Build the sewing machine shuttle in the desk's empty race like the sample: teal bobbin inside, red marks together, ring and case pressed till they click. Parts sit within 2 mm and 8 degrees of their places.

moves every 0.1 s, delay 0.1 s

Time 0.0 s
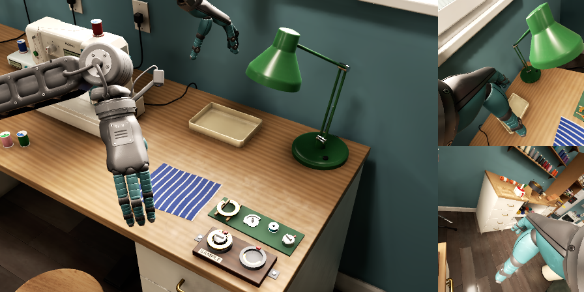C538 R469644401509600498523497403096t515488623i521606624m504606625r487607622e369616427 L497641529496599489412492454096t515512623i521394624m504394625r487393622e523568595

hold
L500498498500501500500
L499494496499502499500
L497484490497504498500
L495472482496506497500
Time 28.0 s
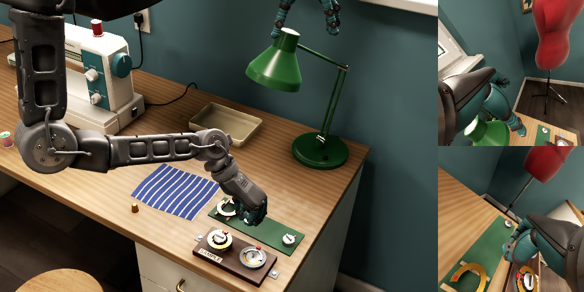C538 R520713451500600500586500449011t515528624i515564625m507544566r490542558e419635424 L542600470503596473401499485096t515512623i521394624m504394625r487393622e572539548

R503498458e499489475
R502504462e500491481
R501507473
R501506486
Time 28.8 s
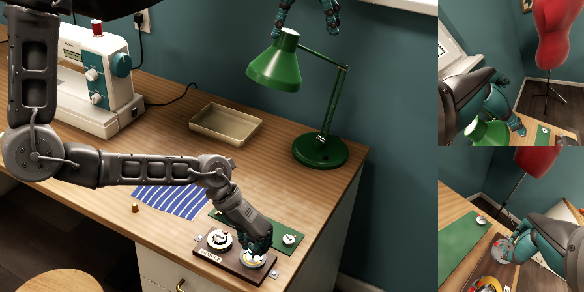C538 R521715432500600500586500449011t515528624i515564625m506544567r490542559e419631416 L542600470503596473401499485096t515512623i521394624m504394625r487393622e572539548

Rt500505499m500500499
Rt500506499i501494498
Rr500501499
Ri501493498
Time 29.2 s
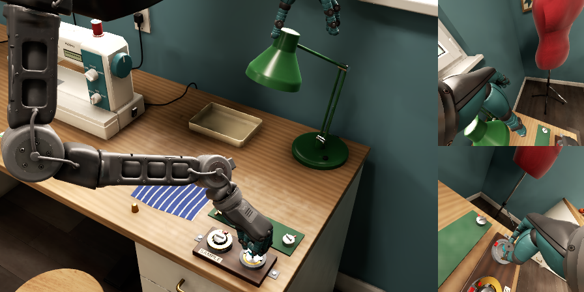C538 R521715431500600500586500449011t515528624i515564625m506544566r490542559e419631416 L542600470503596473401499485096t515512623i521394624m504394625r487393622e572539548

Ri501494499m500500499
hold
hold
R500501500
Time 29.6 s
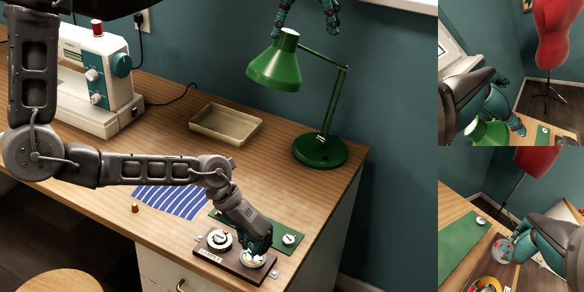C538 R521715432500600500586500449011t515528624i515564625m506544565r490543558e419631416 L542600470503596473401499485096t515512623i521394624m504394625r487393622e572539548

R500503500499500501500
R499504500499500502500
R500504500
R500505499
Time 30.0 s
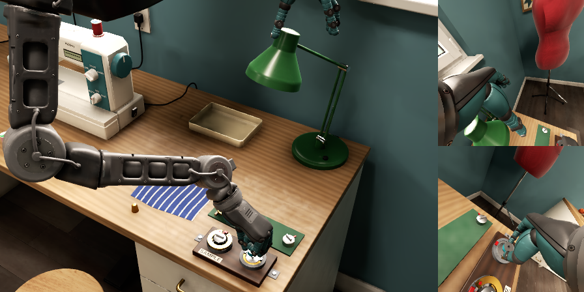C538 R520716432498600499586501449011t515528624i515564625m506544565r490543558e420632416 L542600470503596473401499485096t515512623i521394624m504394625r487393622e572539548

R500505500
R500504500
R500504500
R500504499
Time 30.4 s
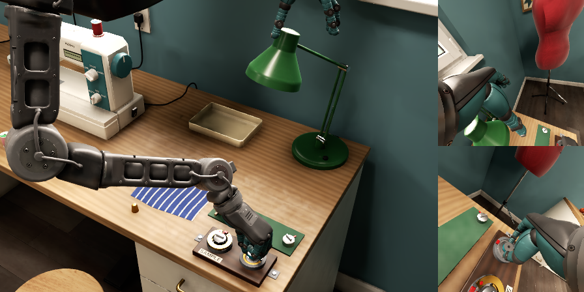C538 R520718431498600499586501449011t515528624i515564625m506544565r490543558e420632417 L542600470503596473401499485096t515512623i521394624m504394625r487393622e572539548

R500502500
hold
Rt501507499i501493498r500500499
hold
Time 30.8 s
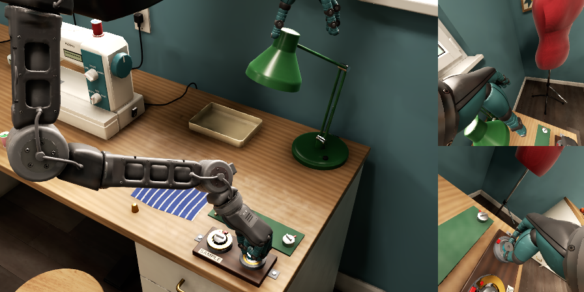C538 R521718431498600499586501449011t515528624i515564625m506544565r490543558e421632417 L542600470503596473401499485096t515512623i521394624m504394625r487393622e572539548

Rt500503499i500497499
Rt500500499i500501500r500500501
Rt500498500i500502500r500500501
Rt500496500i500504500
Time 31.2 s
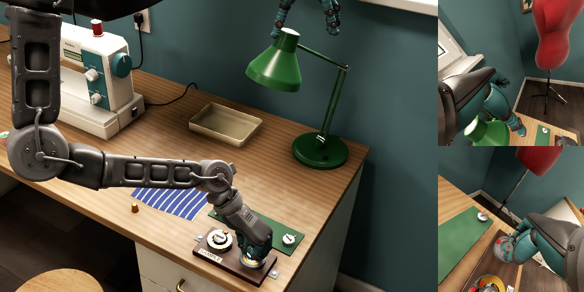C538 R520718431498600499586501449012t515527624i515565625m506544565r490542558e421632417 L542600470503596473401499485096t515512623i521394624m504394625r487393622e572539548

Rt500494500i500507500m500500502r500499502
Rt500493500m500499505r500499505
Rt500493501m500500506r500499505
Rm500500506r500499505
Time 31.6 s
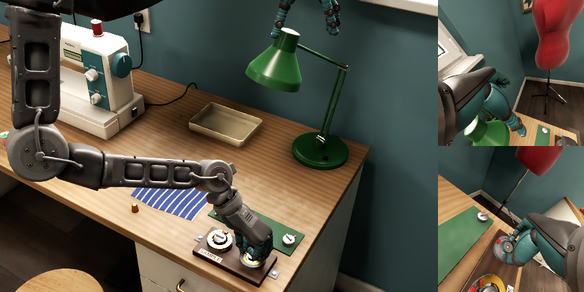C538 R520718431498600499586501449020t515521624i516569625m506543569r490541562e420632417 L542600470503596473401499485096t515512623i521394624m504394625r487393622e572539548

R501499500i499504500m500500502r500499503
R501496500t500502500m500500502r500499502
R499490504500499500500t500504500m500500502
R496482511500497500500i500500501r500500501
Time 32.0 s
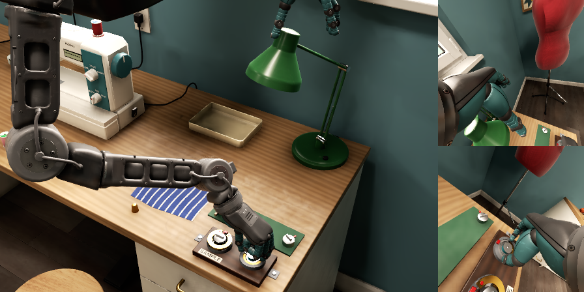C538 R520716432498600499586501450023t515520625i515573625m506543573r490540565e420632417 L542600470503596473401499485096t515512623i521394624m504394625r487393622e572539548

R491480525500494500500i500499500m500500502
R487485538500491500500i500498500
R484492546500489500500e492501504
R484497549501488500500e494502506
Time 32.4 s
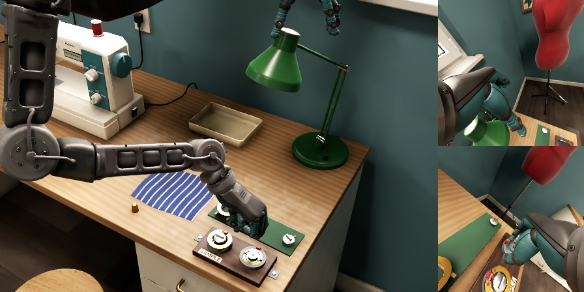C538 R516710446499600499592501460020t515522625i515572625m506543574r490540566e416631417 L542600470503596473401499485096t515512623i521394624m504394625r487393622e572539548

R484501549501488499500e495504510
R484505549501489499500e496506514
R485510545500489500500
R487515538500489500500
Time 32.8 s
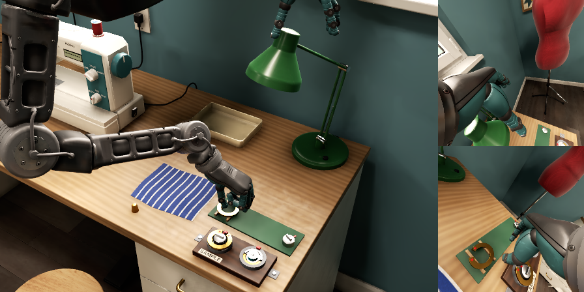C538 R509712466500600500597500476020t515522625i515572625m506543574r490540566e414634422 L542600470503596473401499485096t515512623i521394624m504394625r487393622e572539548

R491515526500490500500
R495512512501493500500
R499507503
R500502499500499500500
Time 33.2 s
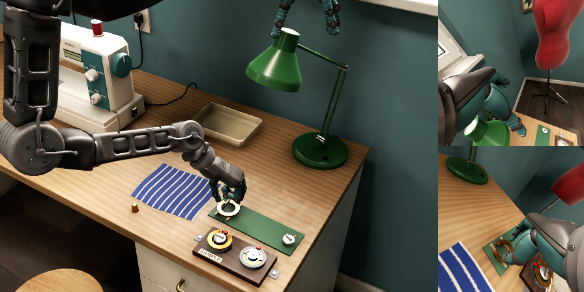C538 R507717473500600500599500486020t515522625i515572625m506543574r490540566e415635425 L542600470503596473401499485096t515512623i521394624m504394625r487393622e572539548

R500500500
hold
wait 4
Rt500488500i500511500
Rt500481500i500518500
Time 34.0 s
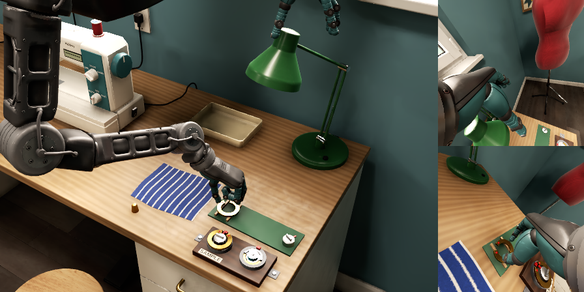C538 R507717473500600500599500487020t515522625i515572625m506543574r490540566e415635424 L542600470503596473401499485096t515512623i521394624m504394625r487393622e572539548

hold
hold
hold
hold
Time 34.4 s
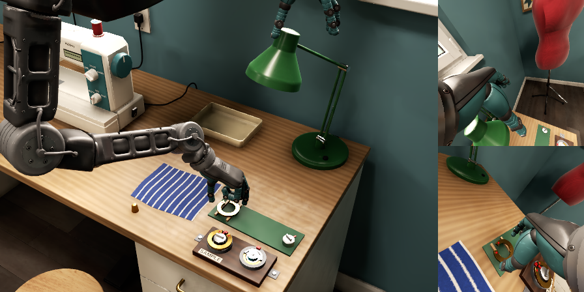C538 R507717473500600500599500487048t515504625i515590625m506543574r490540566e415635424 L542600470503596473401499485096t515512623i521394624m504394625r487393622e572539548

hold
R500501500
hold
R500502500
R500503500
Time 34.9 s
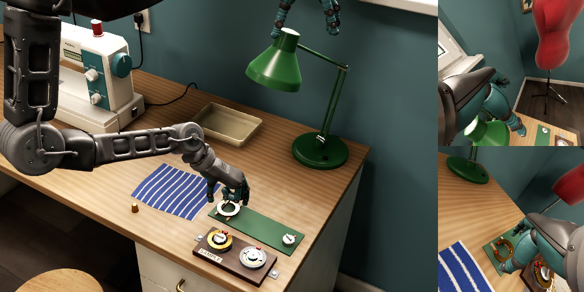C538 R507717473500600500599500487048t515503625i515590625m506543574r490540566e415635425 L542600470503596473401499485096t515512623i521394624m504394625r487393622e572539548

R501504500
R501504500
R500504500
R500506500
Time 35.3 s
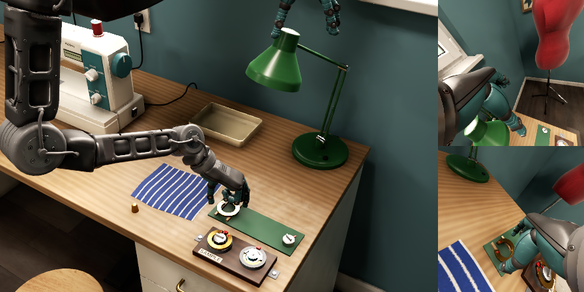C538 R507719473500600500599500487048t515503625i515590625m506543574r490540566e415635425 L542600470503596473401499485096t515512623i521394624m504394625r487393622e572539548

R500507501
R500507501
R500507500
R500507499
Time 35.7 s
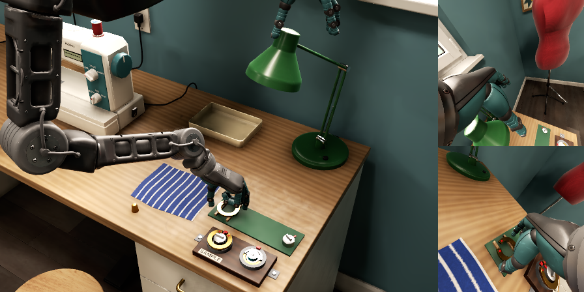C538 R507722474500600500599500487048t515503625i515590625m506543574r490540566e416636427 L542600470503596473401499485096t515512623i521394624m504394625r487393622e572539548

hold
R500501500
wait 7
Rt500503500i500495500
R500501500
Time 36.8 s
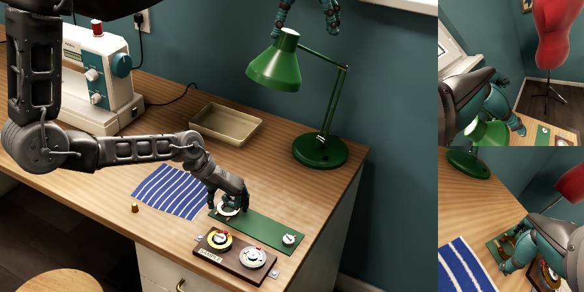C538 R507723473500600500599500487048t515504625i515589625m506543574r490540566e416636427 L542600470503596473401499485096t515512623i521394624m504394625r487393622e572539548

Rt500503500i500495500
Rt500503500i500495500
Rt500503500i500495500
Rt500503500i500495500
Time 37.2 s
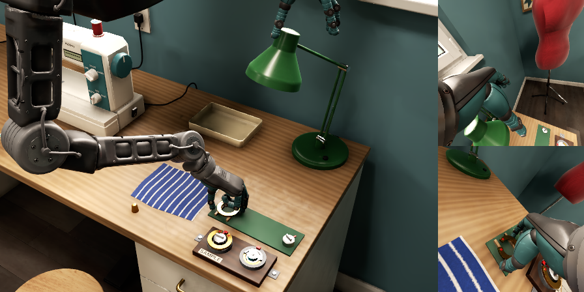C538 R507723473500600500599500487040t515507625i515582625m506543574r490540566e416636427 L542600470503596473401499485096t515512623i521394624m504394625r487393622e572539548

Rt500503500i500495500
Rt500503500i500495500
Rt500501500i500497500
Rt500508500i501491499m500500498r500500498
Rt501516499i502485498m500500497r500500497
Rt501518498i502484497m500500497
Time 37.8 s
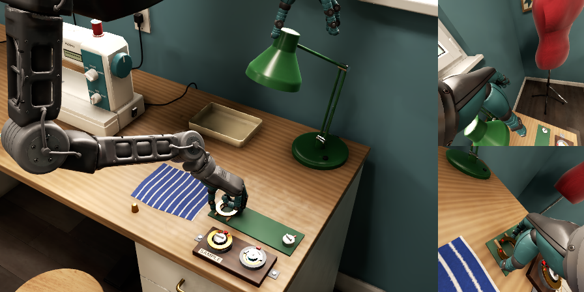C538 R507723473500600500599500487037t515509625i515578625m506543573r490540565e416636427 L542600470503596473401499485096t515512623i521394624m504394625r487393622e572539548

Rt501519498i501483497m500500497r500500497
Ri501482497m500500497r500500497
R500498499m500500497
R500496500m500500497r500500497
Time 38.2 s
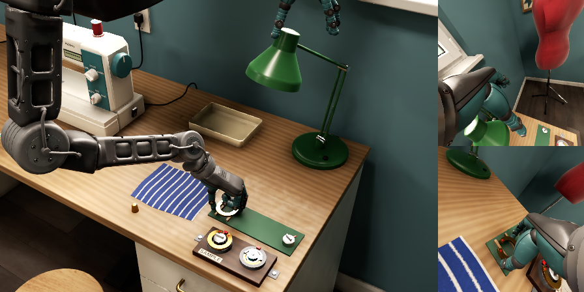C538 R507723473500600500599500487036t515510625i515578625m506543570r490540561e416636427 L542600470503596473401499485096t515512623i521394624m504394625r487393622e572539548

R501489498500502500500
R502478495500505500500m500500497r500501497e496496492
R505471486500508500500
R509470474500512500500m500500497r500501498
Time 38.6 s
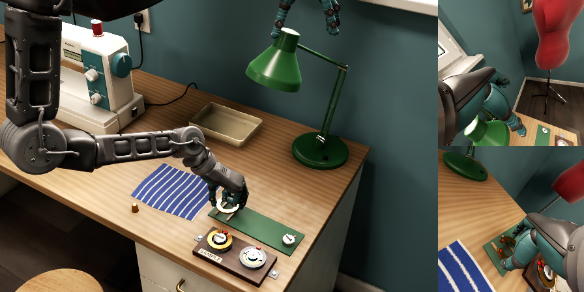C538 R507717472500600500598500482036t515510625i515578625m506544566r490541558e414634424 L542600470503596473401499485096t515512623i521394624m504394625r487393622e572539548

R512476465500514500500
R514483460500515500500
R515490457500515500500m500501499r500501499
R516495455500515500500e506498492
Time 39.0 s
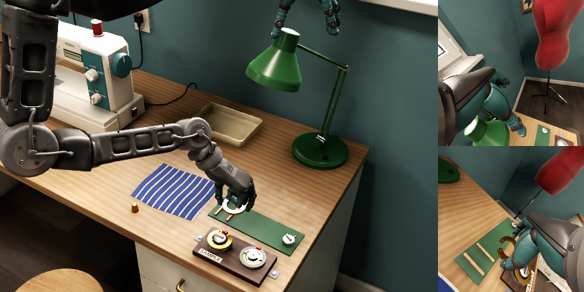C538 R513708457500600500593500462036t515510625i515578625m506544564r490542557e414633421 L542600470503596473401499485096t515512623i521394624m504394625r487393622e572539548

R515502455499515500500e509499494
R516508456499515500500e511501498
R513515463500515500500e511503504
R510521471500515499500e512506509
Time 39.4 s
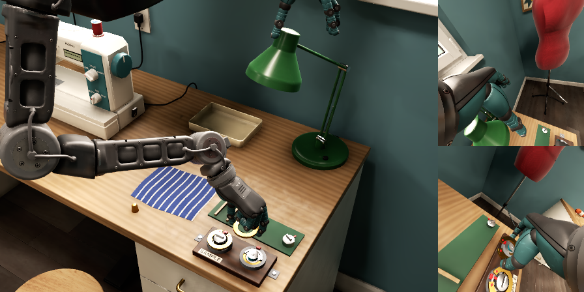C538 R519709438499600500582500443036t515510625i515578625m506544563r490543556e418633420 L542600470503596473401499485096t515512623i521394624m504394625r487393622e572539548

R506520481499513499500
R503514492499509500500
R501506498500505500500
R500502500500502500500
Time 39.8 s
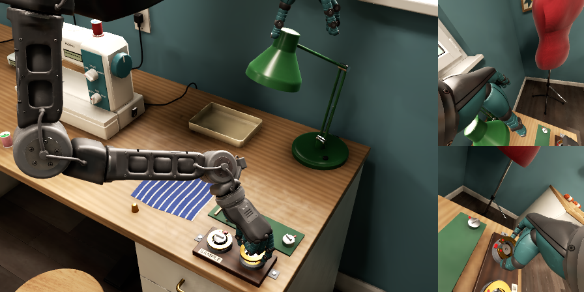C538 R521717431500600500572500430036t515510625i515578625m506544563r490543556e421635424 L542600470503596473401499485096t515512623i521394624m504394625r487393622e572539548

hold
hold
hold
hold
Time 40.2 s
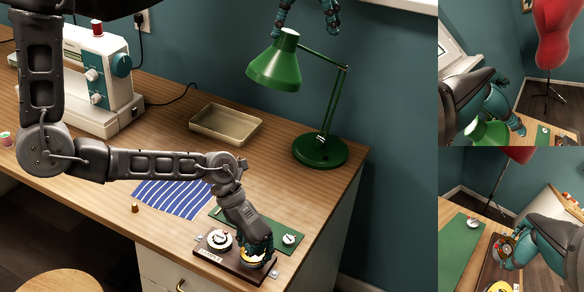C538 R521717431500600500571500430036t515510625i515578625m506544563r490543556e421635424 L542600470503596473401499485096t515512623i521394624m504394625r487393622e572539548

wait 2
R500501500
R501503500501500501500
R501504500
R501504499500500501500
R499504500
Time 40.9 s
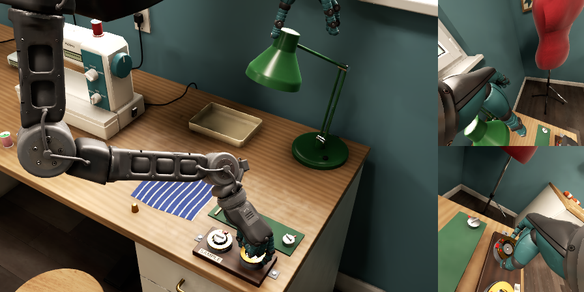C538 R521718431499600500571501429036t515510625i515578625m506544563r490543556e422636424 L542600470503596473401499485096t515512623i521394624m504394625r487393622e572539548

R499503500
R500502500
R500501500
hold
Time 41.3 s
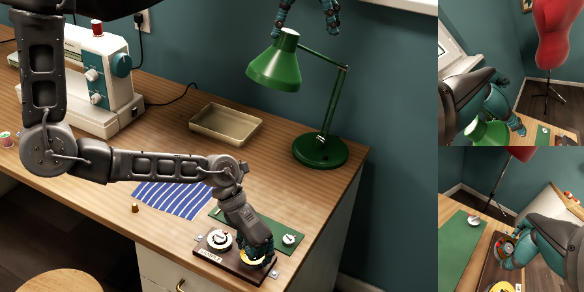C538 R521719431498600500571501430036t515510625i515578625m506544563r490543556e422636425 L542600470503596473401499485096t515512623i521394624m504394625r487393622e572539548

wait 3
R499501501
hold
hold
Rt500514499i502486498
Rt500505500i501495500
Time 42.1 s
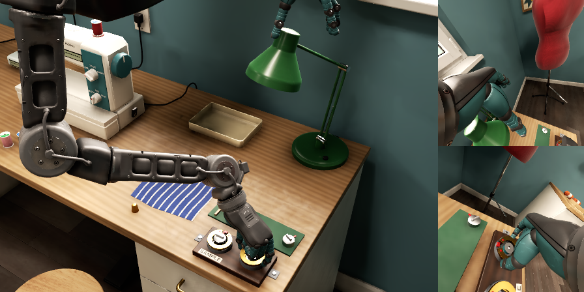C538 R521719431499600500571501430036t515510625i515578625m506544563r490543556e422636425 L542600470503596473401499485096t515512623i521394624m504394625r487393622e572539548

Rt500499500i500501500
Rt500497500i499503500
Rt500495500i500505500
Rt500494500i500508500m500499505r500499504
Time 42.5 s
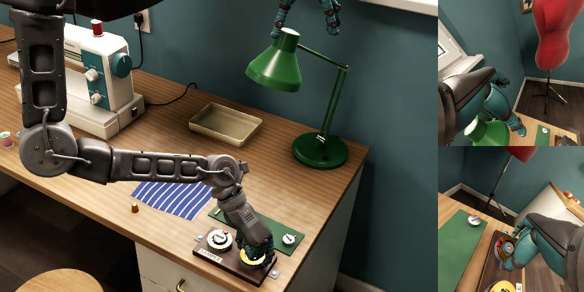C538 R521720431498600500571501430041t515507625i514582625m506544563r490543556e422636425 L542600470503596473401499485096t515512623i521394624m504394625r487393622e572539548

Rt500498500i501508500m500499507r500499505
Ri500504500m500499507r500499505
Rt500502500m500500506r500499506
R500496499i500499500r500499505
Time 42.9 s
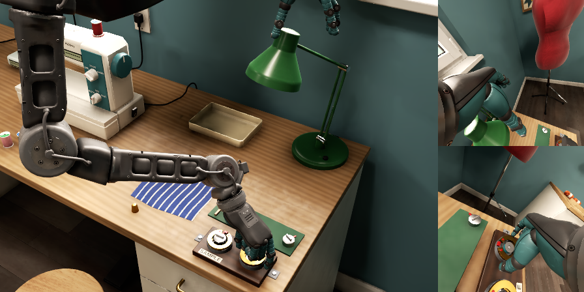C538 R521720431498600500571501430046t515505625i515589625m506543571r490541562e422636425 L542600470503596473401499485096t515512623i521394624m504394625r487393622e572539548

R500492499m500500503r500499504
R499489499500500499500
R498489499
R498493500500500499500
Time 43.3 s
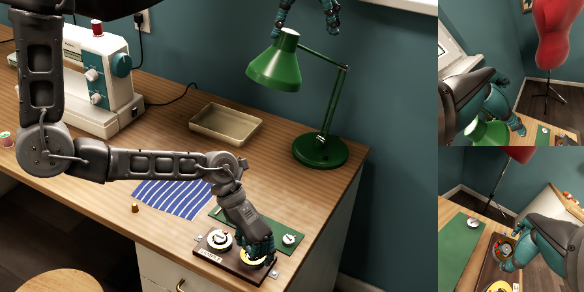C538 R520716431499600500571501430045t515506625i515588625m506543574r490540566e420635424 L542600470503596473401499485096t515512623i521394624m504394625r487393622e572539548

hold
hold
hold
Rt500504500i500494500
Rt500510500i500488500
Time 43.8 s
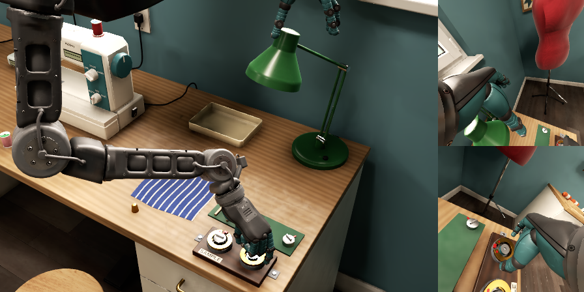C538 R520715431500600500571500430044t515506625i515587625m506543574r490540566e420635423 L542600470503596473401499485096t515512623i521394624m504394625r487393622e572539548

Rt500510500i500488500
Rt500510500i500488500
Rt500509500i500495500
Rt500508500i500495500
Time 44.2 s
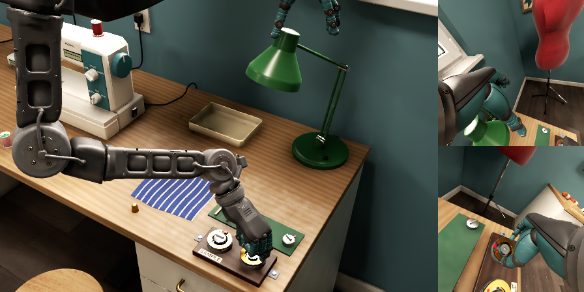C538 R520715431500600500571500430024t515518625i515573626m506543574r490540566e420635423 L542600470503596473401499485096t515512623i521394624m504394625r487393622e572539548

Rt500501499i500495499
Rt500506498i501488498m500500498r500500498
Rt500503499i500497499m500501500r500500501
Rt501509499i501494499m500500499r500500499
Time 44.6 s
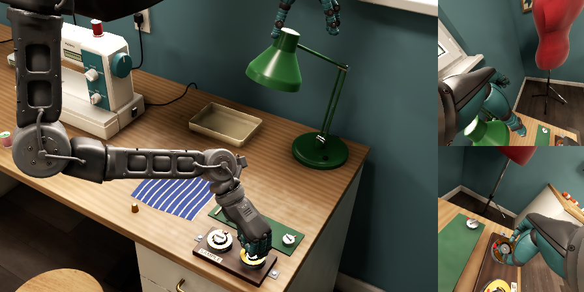C538 R520715431500600500571500430014t515525623i516565624m506543573r490540565e420635423 L542600470503596473401499485096t515512623i521394624m504394625r487393622e572539548

Rt500499501i500502501m500500501r500500501
Rt501504499i501495499m500500499r500500499
Rt499496501i499505501m500500501r500500501
Rt500498501
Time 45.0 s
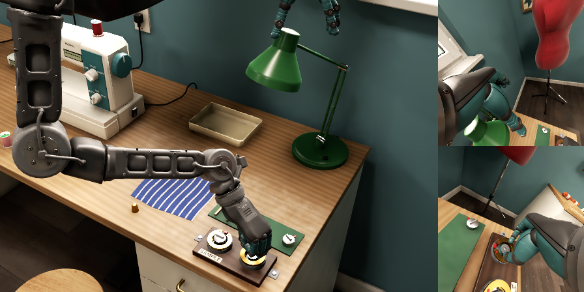C538 R520715431500600500571500430011t515528623i516564624m506543573r490540565e420635423 L542600470503596473401499485096t515512623i521394624m504394625r487393622e572539548

hold
hold
R500503500
R500505500
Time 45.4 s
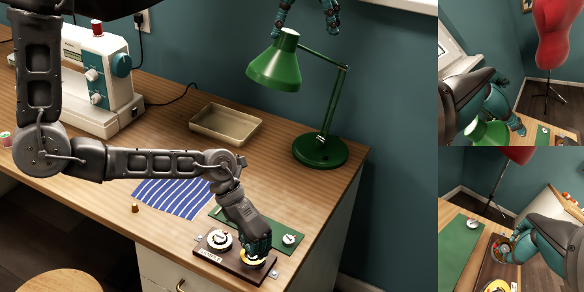C538 R520715431500600500571500430017t515525625i515569625m506543574r490540566e420635424 L542600470503596473401499485096t515512623i521394624m504394625r487393622e572539548

R500506500
R499507500
R497507500500501500500
R496510501
